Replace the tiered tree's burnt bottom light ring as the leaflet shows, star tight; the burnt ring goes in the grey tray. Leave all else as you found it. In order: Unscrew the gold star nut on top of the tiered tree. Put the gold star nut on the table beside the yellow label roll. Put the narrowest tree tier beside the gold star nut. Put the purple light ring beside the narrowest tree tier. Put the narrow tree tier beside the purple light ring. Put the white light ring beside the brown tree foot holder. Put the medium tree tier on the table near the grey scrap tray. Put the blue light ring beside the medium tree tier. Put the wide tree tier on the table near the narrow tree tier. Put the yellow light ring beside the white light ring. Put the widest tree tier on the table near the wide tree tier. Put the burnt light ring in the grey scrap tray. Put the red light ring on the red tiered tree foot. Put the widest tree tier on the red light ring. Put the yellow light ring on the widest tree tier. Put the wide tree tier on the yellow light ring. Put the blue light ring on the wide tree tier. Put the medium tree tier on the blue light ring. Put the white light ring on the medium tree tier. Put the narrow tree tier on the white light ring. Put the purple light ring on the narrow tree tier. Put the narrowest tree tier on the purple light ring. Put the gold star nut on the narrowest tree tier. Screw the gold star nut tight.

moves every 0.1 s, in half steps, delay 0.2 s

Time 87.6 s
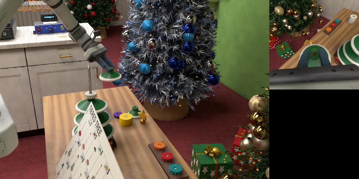C524 R477612551568564465455499411029e408511511

R518586569
R517588567
R515588563
R514588555
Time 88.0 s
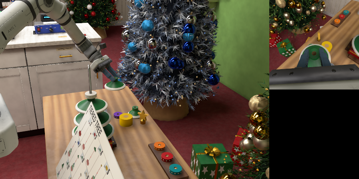C524 R481631565568564465455499411029e411532523

R511588545
R507590531
R505584516
R503570505
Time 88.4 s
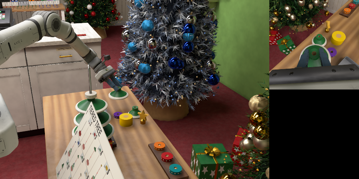C524 R484649577568564465455499411029e413557529

R501548502
R500530500
R499518498
hold
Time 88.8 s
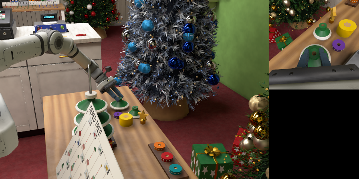C524 R485664579569564466456500410029e413573530

hold
R499502498
R499502498500500500510
hold
hold
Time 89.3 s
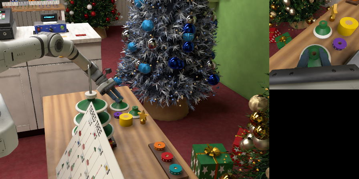C524 R485666579569564466456500410029e413575530

hold
R500496500502500499525
R500482500
R499462498500500500500
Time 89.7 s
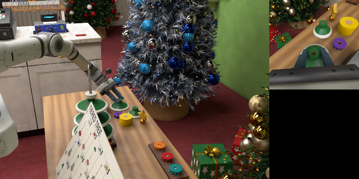C524 R485666579569564466456500410043e413575530

R495440484
R486430464
R476430437
R467438417
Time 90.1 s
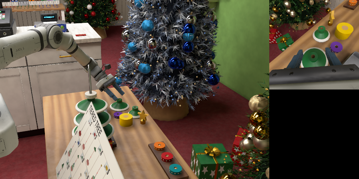C524 R483655576569564466456500410064e413560530

R462442406
R461442404
R463444403
R463444403
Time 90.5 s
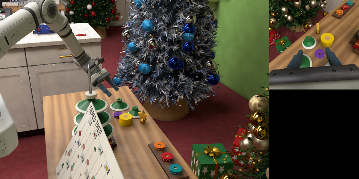C524 R476643558569564467457500410064e411534524

R464444405
R462444406
R463444403
R463444403
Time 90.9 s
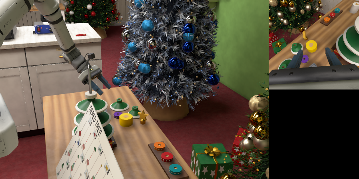C524 R468633541569564467457500410064e408519517

R464444405
R462444406
R464444405
R467446406
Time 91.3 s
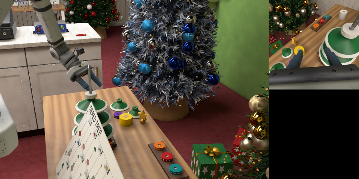C524 R459620518569564467456500410064e402498502

R478458413
R493474422
R518502440
R536522460
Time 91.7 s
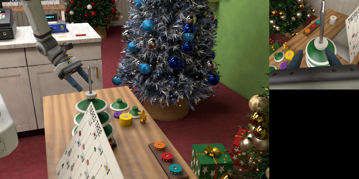C524 R453612502569564467457500410064e398489492

R538526477
R528518488
R513508495
hold
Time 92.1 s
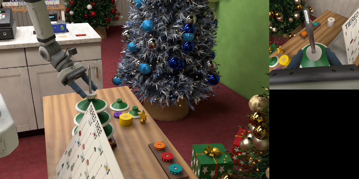C524 R460616494569564466456500410064e404490489

R500500500
hold
R500500500500500500460
R500500500500500500460
R500500500500500500460
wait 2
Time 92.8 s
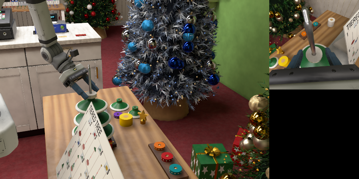C524 R461616494569564466456500410064e405490490

R500500500500500500460
R500500500500500500460
R500500500500500500490
R500496500500500500490
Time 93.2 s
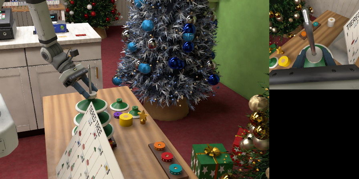C524 R461616494569564466456500410045e405490490

R500482500500500500490
R500462500
R500434500
R499410498
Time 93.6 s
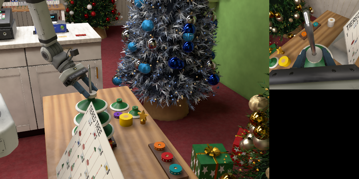C524 R461614494569564466456500410044e403488487

R499398498
R499396498
R500396500
R498400501
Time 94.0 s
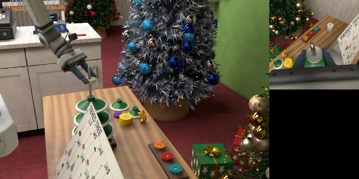C524 R461595494569564467456500410044e393477470

R484416505
R467440511
R450478518
R441518522
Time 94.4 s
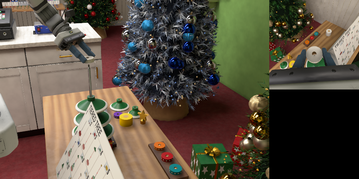C524 R459578494569564466456500410044e386473459

R442560521
R447590517
R457604514
R463610513
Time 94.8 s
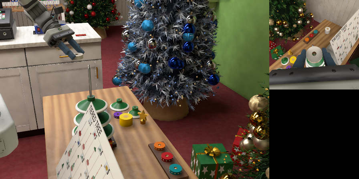C524 R448580498569564466456500410044e384473461

R467610511
R467610511
R468610510
R468610510
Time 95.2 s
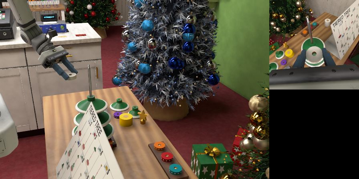C524 R440602501569564466456500410044e387482483

R468610510
R468610510
R468610510
R470608509
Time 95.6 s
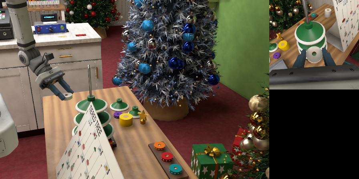C524 R434625503569564466456500410044e388497505

R473604509
R476602507
R484598505
R490594503
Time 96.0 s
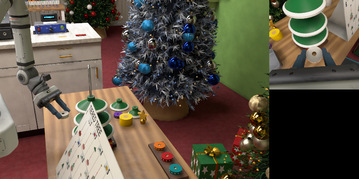C524 R427651506569564466456500410045e385523526

R496580500
R497562499
R500540500
R500524500
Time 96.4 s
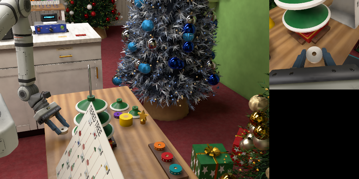C524 R425667506569564466456500410045e384537532

R500512500
hold
hold
R500502500500502500511
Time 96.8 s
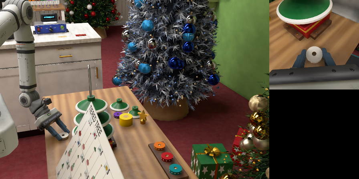C524 R425673506569564466456500410045e385543534

hold
hold
hold
hold
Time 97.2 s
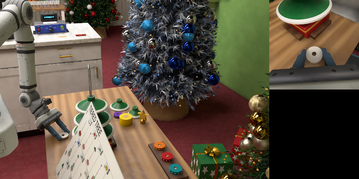C524 R425674507569564465455500411052e385544534

hold
R500492500500500500505
R500476500
R500452500
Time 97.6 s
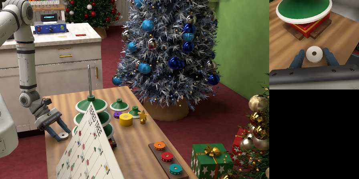C524 R425673507568564465455500411060e385544534

R500428500
R508412498
R520404495
R536402490500500500488
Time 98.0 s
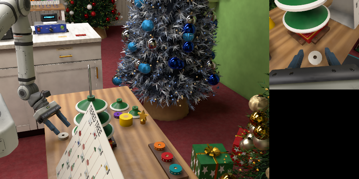C524 R425660506568564466455500411060e385529529

R548404487
R556404485
R558404484
R558402484
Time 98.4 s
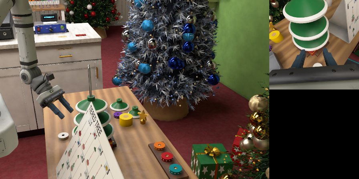C524 R435640504568565466455500410048e392509516

R558404484
R560416483
R560436480
R562466479
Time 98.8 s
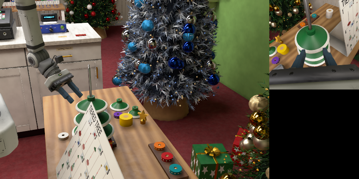C524 R447620500568565466455500410048e397493497

R557500478
R547520481
R533522485
R518514491
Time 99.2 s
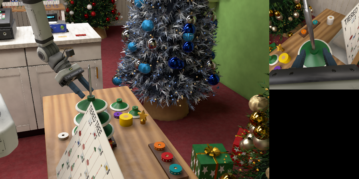C524 R458618495568565466455500411048e404492492

R507506496
hold
hold
R499498498500500500460
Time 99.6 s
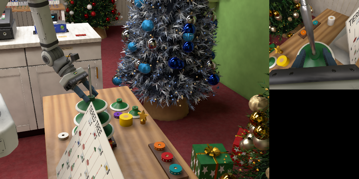C524 R461620494568564466455500411048e407493493

R499500498500500500460
R500500500500500500460
R500500500500500500460
R500498500500500500467
hold
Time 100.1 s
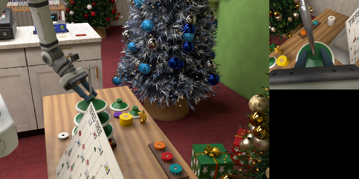C524 R461620494569564466455500410030e407493493

R500496500
R500484500
R500464500
R499434498
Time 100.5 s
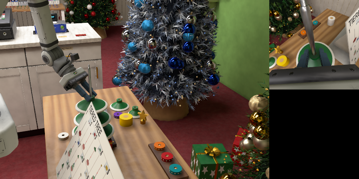C524 R461619494568564466455500410029e406492492

R499410498
R500398500
R500396500
R500398500
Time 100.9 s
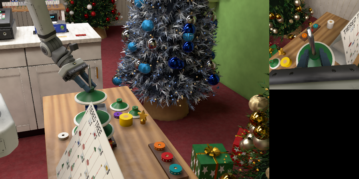C524 R461605494568564466456500410029e398482478

R500398500
R500396500
R497398502
R487414510
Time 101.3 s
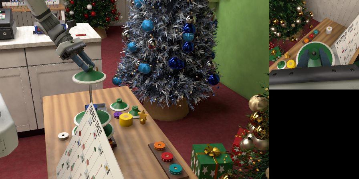C524 R461586494568564466456500410029e391475465

R478434525
R459460548
R440486566
R433520571
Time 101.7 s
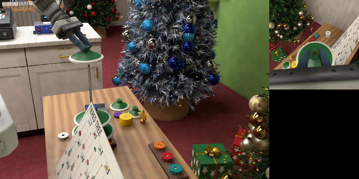C524 R458568496569564466456500410029e383472454

R439550565
R451578555
R458594546
R464604538
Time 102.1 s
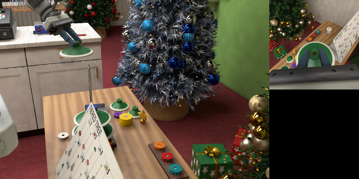C524 R446570510569564466455500410029e382474463

R468606533
R472608531
R471606529
R471606529
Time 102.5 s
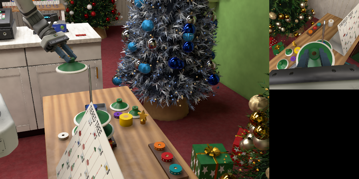C524 R438591518569564465455500411029e384481483

R471606529
R473606528
R473606528
R473604528
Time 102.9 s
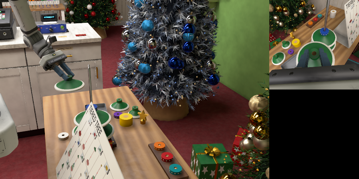C524 R432616526569564465455500411029e384498507

R474604527
R477602523
R479598520
R486596515
